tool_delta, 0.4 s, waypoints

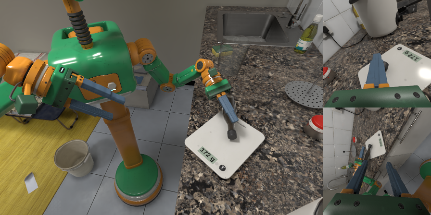R -130 298 284, 75 65 8, -64 75 -14, 50. L 218 460 369, 32 33 -89, -93 28 -23, 0. Camera 1597, -4 73 68, 100 5 0

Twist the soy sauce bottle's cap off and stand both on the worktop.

R500500502501500500500 L500488481490453509555
